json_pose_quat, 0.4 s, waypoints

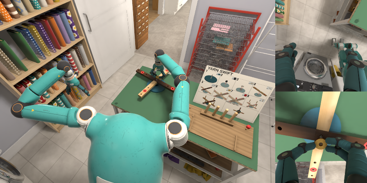R 663 -85 98, 2 2 -100, 25 97 2, 23, tips 0 -22 130, 12 18 131, -12 18 131. L 301 428 210, 0 0 -100, 0 -100 0, 126, tips 0 75 145, 12 -74 147, -12 -74 147. Base. Camera -248 -149 955, 64 17 -75, 21 -98 -5
{"right": {"position": [0.663, -0.085, 0.098], "rotation": [0.007, 0.126, 0.992, 0.010], "gripper": 0.023, "thumb": [0.000, -0.022, 0.130], "index": [0.012, 0.018, 0.131], "middle": [-0.012, 0.018, 0.131]}, "left": {"position": [0.301, 0.428, 0.210], "rotation": [0.000, 1.000, 0.001, 0.000], "gripper": 0.126, "thumb": [0.000, 0.075, 0.145], "index": [0.012, -0.074, 0.147], "middle": [-0.012, -0.074, 0.147]}, "base": [0.000, 0.000, 0.000]}

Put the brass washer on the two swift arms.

{"right": {"position": [0.653, -0.080, 0.089], "rotation": [0.009, 0.122, 0.992, 0.012], "gripper": 0.008, "thumb": [0.000, -0.013, 0.125], "index": [0.012, 0.010, 0.128], "middle": [-0.012, 0.011, 0.127]}, "left": {"position": [0.301, 0.428, 0.211]}, "base": [0.000, 0.000, 0.001]}
